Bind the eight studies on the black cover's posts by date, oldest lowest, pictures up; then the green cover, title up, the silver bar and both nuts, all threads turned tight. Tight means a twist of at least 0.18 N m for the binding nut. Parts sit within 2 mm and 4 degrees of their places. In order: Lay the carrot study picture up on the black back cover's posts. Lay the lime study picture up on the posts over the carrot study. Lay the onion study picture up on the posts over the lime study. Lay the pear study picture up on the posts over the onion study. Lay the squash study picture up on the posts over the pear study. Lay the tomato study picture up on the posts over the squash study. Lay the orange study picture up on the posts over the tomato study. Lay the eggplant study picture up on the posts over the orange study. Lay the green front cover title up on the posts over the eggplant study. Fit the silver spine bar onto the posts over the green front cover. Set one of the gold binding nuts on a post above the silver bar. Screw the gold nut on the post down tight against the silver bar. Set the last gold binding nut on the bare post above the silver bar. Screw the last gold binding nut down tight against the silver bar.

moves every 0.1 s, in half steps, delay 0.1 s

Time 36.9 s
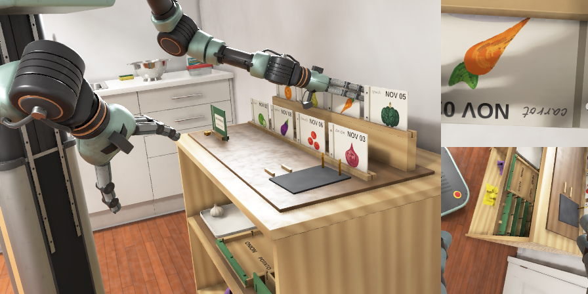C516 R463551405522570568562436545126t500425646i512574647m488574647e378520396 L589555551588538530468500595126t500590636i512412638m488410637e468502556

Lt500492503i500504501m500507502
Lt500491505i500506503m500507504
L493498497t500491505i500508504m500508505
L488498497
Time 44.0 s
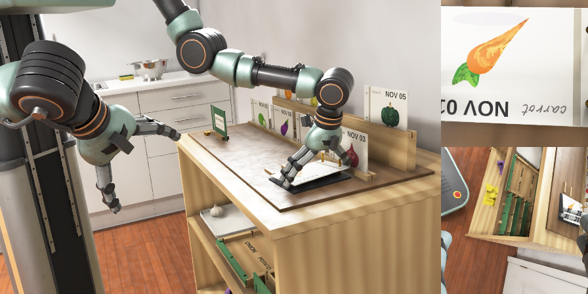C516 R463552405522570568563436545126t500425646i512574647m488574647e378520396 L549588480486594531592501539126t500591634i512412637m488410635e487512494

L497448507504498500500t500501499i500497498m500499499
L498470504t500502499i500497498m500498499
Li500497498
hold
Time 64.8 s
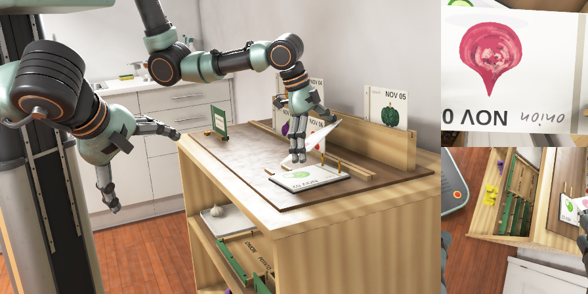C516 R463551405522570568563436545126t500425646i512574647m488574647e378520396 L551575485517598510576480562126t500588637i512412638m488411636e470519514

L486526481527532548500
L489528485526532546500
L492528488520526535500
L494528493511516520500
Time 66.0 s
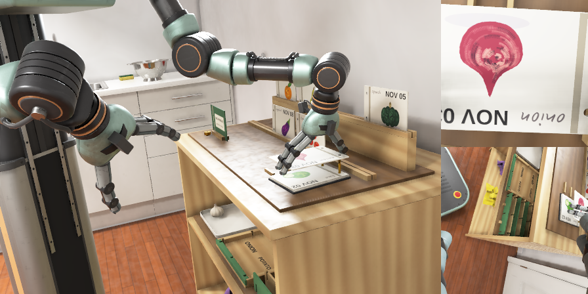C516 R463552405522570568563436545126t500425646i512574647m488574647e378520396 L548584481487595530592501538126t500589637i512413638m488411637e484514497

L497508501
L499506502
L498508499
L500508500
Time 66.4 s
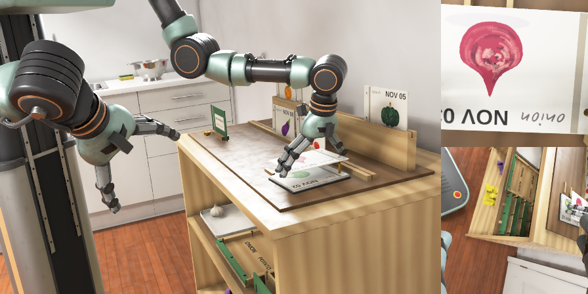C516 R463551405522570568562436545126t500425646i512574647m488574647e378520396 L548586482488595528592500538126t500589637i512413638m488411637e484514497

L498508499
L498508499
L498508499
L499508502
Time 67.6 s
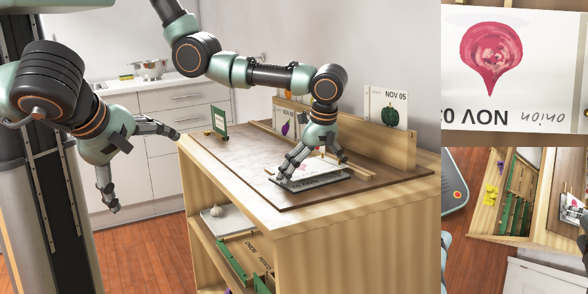C516 R463551405522570568562436545126t500425646i512574647m488574647e378520396 L548591481489595528592500538126t500589637i512413638m488411637e485514496

L497506501499500502500t500501500i500499500m500499500
Lt500501499i500498498m500498498
L499504502t500502498i500496497m500497497
Li500497498m500497498
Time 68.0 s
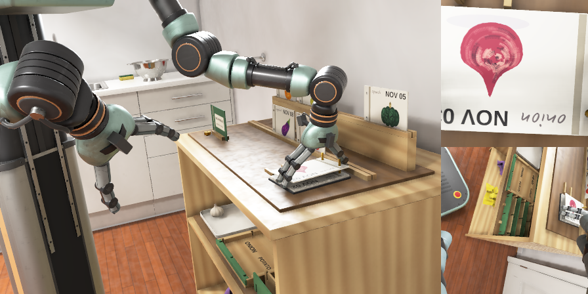C516 R463552405522570568562436545126t500425646i512574647m488574647e378520396 L549592481489595528592499539126t500592635i512411637m488409636e485514496

Lt500501499i500498499
Lm500499500
L498494499
L498474499502500501500m500501500
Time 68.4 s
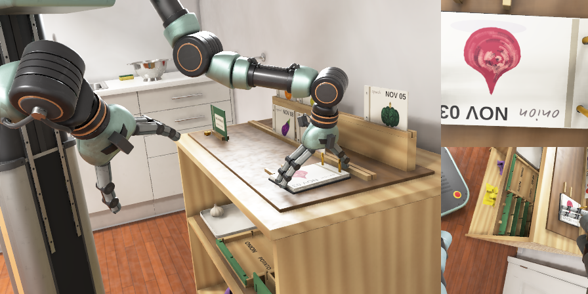C516 R463551405522570568562436545126t500425646i512574647m488574647e378520396 L548592481488595528592500539126t500594633i512409635m488406634e485514496

L501452498506500502500
L501446498507500503500t500501500
L501452498509500504500i500499500
L498470499t500500499i500499499
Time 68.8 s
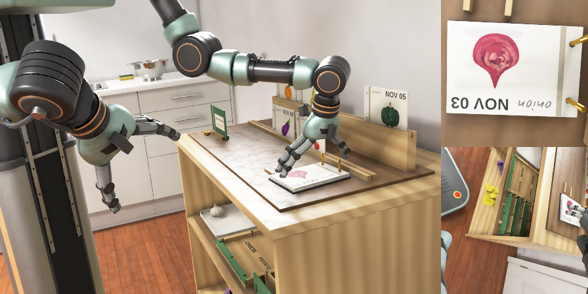C516 R463551405522570568563436545126t500425646i512574647m488574647e378520396 L549583481487594531592500539126t500594633i512409635m488407634e485513495

Lt500499500
hold
hold
L494488526506490492500
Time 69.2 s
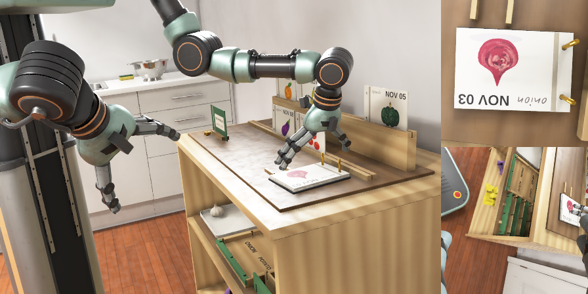C516 R463551405522570568562436545126t500425646i512574647m488574647e378520396 L549581481486593533592500539126t500593633i512408634m488407634e486513495

L490474554512480481500
L486464581518470473500
L481458596522464468500
L482462603523462466500
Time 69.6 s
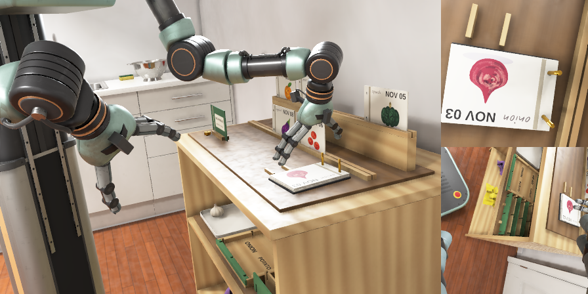C516 R463551405522570568562436545126t500425646i512574647m488574647e378520396 L547575493494591540583483553126t500593633i512408634m488407634e477518505

L487468603523462466500
L491478583520470474500
L495488559514480482500
L496494529507490490500
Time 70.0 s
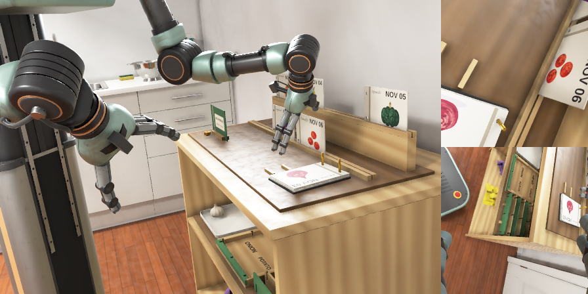C516 R463551405522570568562436545126t500425646i512574647m488574647e378520396 L545569514502584553561457566126t500593633i512408634m488407634e472519517

hold
hold
L498498499
hold
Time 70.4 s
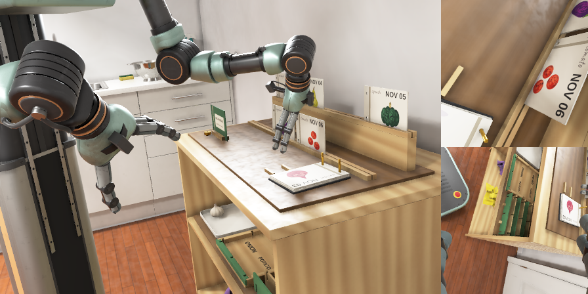C516 R463551405522570568562436545126t500425646i512574647m488574647e378520396 L545569515503584554559455567126t500593633i512408634m488407634e471518518

R497488501e500490500 L500490500e503490497
R497476501e500476500 L497476501e502476496
R498470499e500468500 L497468501e501468498
R498476499e502476501 L497474501e501474498
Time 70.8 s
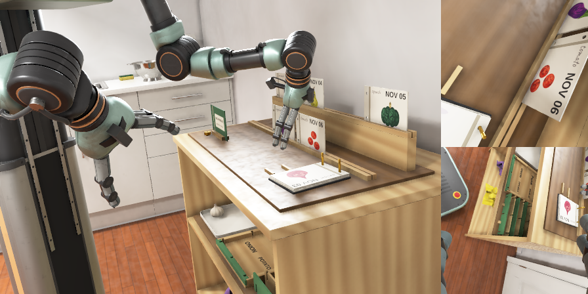C516 R463547405522570568563436545126t500425646i512574647m488574647e378516396 L545565515503584554559455567126t500593633i512408634m488407634e471514518

hold
hold
hold
hold
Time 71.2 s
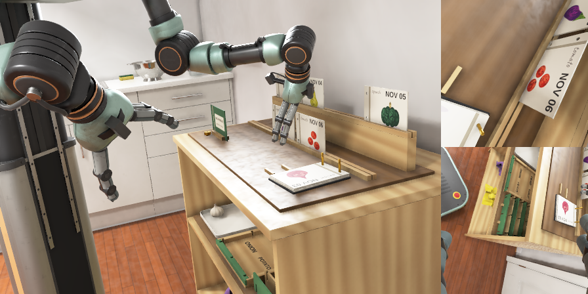C516 R463546405522570568563436545126t500425646i512574647m488574647e378514396 L545563515502584554559455567126t500593633i512408634m488407634e472513518

hold
L498490525493492486500i500501501m500501501
R497498501 L500482552483484469500t500497502i500503502m500503502
L504474578476478453500t500499501i500501501m500502501
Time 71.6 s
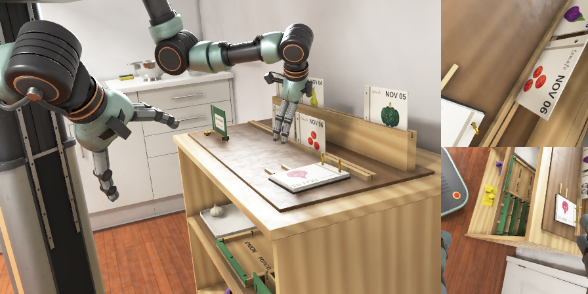C516 R463546404522570568562436545126t500425646i512574647m488574647e378514396 L545561522511587548547452574126t500592634i512409635m488408635e469512528

L508470590473476445500t500497502i500503502m500503502
L510472589473472441500t500500501i500499500m500500501
L515476582472470438500t500501500i500499500m500499500
L520478576474470437500t500501499i500499499m500499499
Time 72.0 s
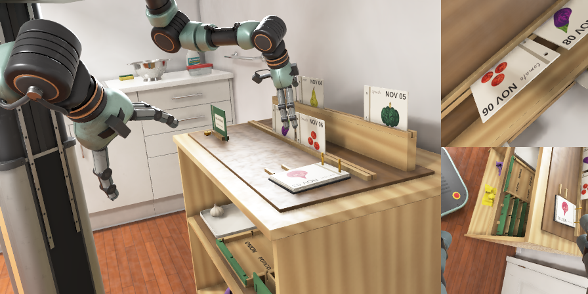C516 R463546405522570568562436545126t500425646i512574647m488574647e378514396 L549556541541583537509456589126t500592635i512409636m488409636e464492563

L525482569476474438500
L532488574476478438500
L538492585477482436500
L541496600477486441500
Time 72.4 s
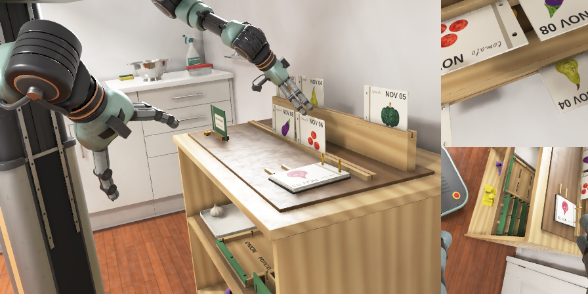C516 R463546405522570568562436545126t500425646i512574647m488574647e378514396 L556554555566567534482471594126t500592634i512409635m488409635e465471577

L542500617478490443500
L537500628482492451500
L531498628484494461500
L523494605486496470500
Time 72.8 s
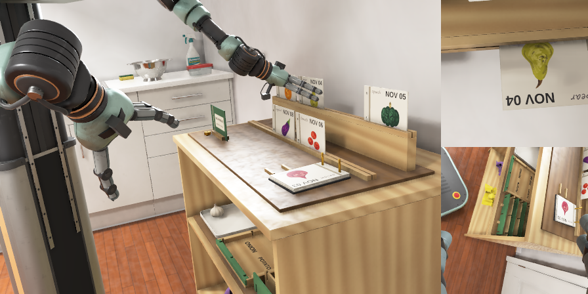C516 R463546405522570568562436545126t500425646i512574647m488574647e378514396 L565554581584545530470493595126t500592634i512409635m488409635e464469578

L514494575490496478500
L507494540
L502496512500498496500
hold
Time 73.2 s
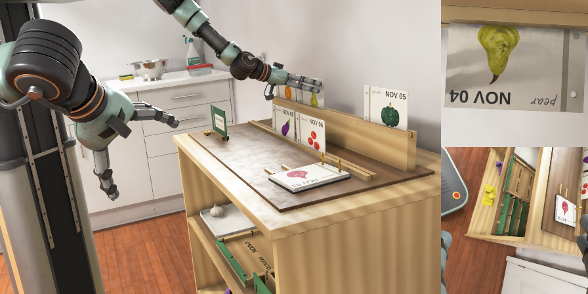C516 R463546405522570568562436545126t500425646i512574647m488574647e378514396 L567553591587538530468500595126t500592634i512409635m488409635e463471577

hold
hold
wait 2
L499494497
hold
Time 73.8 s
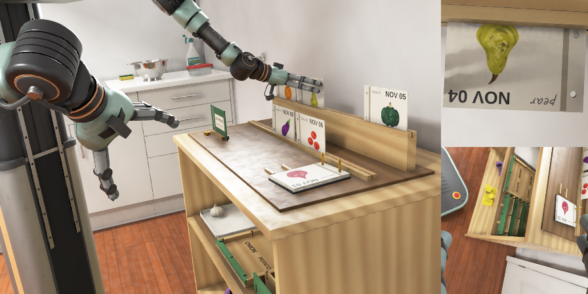C516 R463546405522570568563436545126t500425646i512574647m488574647e378514396 L567553591587538530468500595126t500592634i512409635m488409635e463471577

hold
hold
L514504504
L529510508
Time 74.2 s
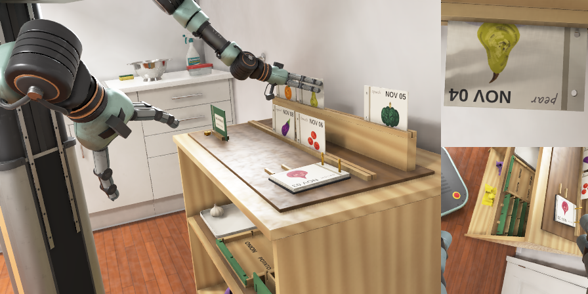C516 R463546405522570568562436545126t500425646i512574647m488574647e378514396 L567553591587538530468500595126t500592634i512409635m488409635e463472577

L531508509
L526502506t500501499i500498499m500499499
L519498506
L512498503
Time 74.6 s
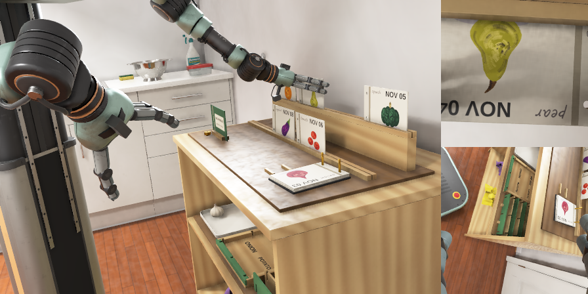C516 R463546405522570568563436545126t500425646i512574647m488574647e378514396 L575555593587538530468500595126t500593633i512408635m488408635e465478573

R496498498 Lt500501500
L498496499
hold
Lt500492506i500508506m500508506
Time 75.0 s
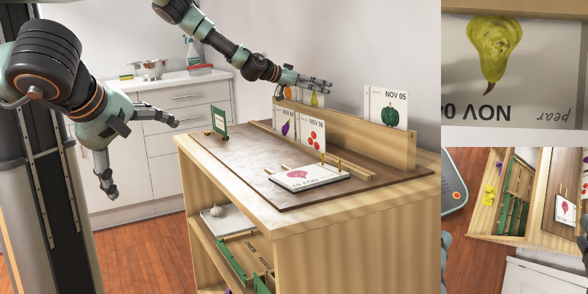C516 R463546405522570568563436545126t500425646i512574647m488574647e378514396 L575555594587538530468500595126t500594633i512407634m488408635e466478573

Lt500486509i500512508m500512508
Lt500494504i500512508m500511508
Lt500497502i500501500m500501500
Lt500494503i500502500m500503501
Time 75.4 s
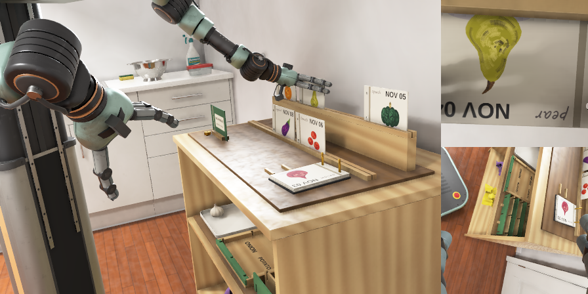C516 R463546405522570568562436545126t500425646i512574647m488574647e378514396 L575555594587538530468500595126t500591636i512414639m488412638e465478573

Lt500488506i500504501m500505502
L497498497i500506503m500507504
L492498494m500508504
L492498494
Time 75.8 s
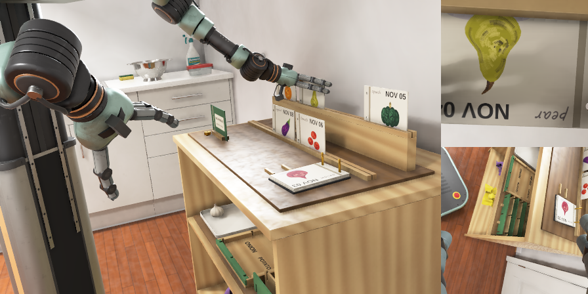C516 R463546405522570568562436545126t500425646i512574647m488574647e378514396 L575555594587538530467500595126t500589636i512413638m488411637e465478573

L493498497i500507503
hold
hold
hold
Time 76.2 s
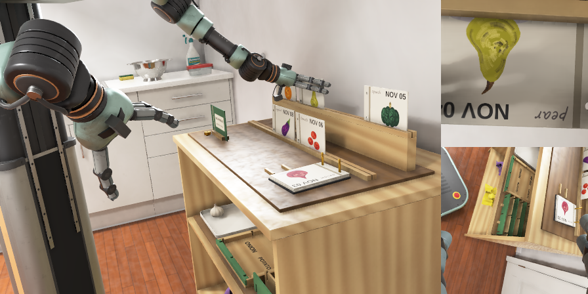C516 R463546405522570568563436545126t500425646i512574647m488574647e378514396 L574555593587538530468500595126t500589636i512414638m488412637e465478573

L498478499
L498460499
L496452498
L490452493
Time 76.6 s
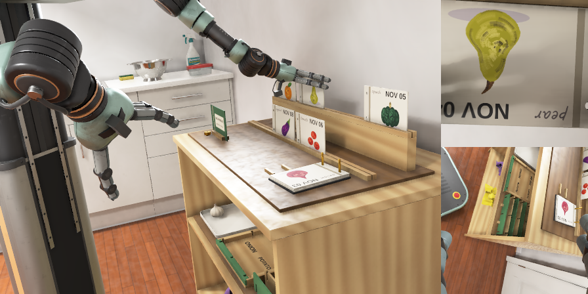C516 R463546405522570568562436545126t500425646i512574647m488574647e378514396 L574548593587538530468500595126t500589636i512413638m488412637e467469577

L470454472504500500500
L455460448509502499500
L455470416518502503500
L469478389527502507500
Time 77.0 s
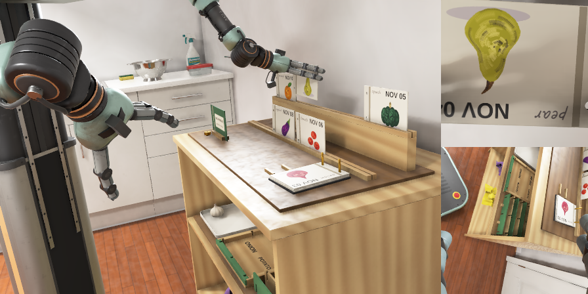C516 R463546405522570568562436545126t500425646i512574647m488574647e378514396 L567541583587537532469493595126t500589636i512413638m488412637e476452581

L474480376528502516500
L476480377524504525500
L475486383524510536500
L472496392521514543500t500492505i500507504m500508505
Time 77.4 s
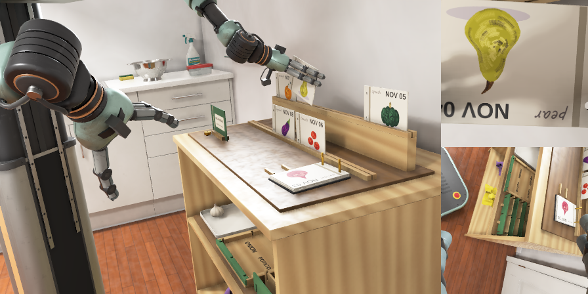C516 R463546405522570568563436545126t500425646i512574647m488574647e378514396 L562538558581546537475471592126t500589636i512413638m488412637e471460580

L468506395518518549500
L466522405515522552500
L466538405512526555500
L471550405508530553500
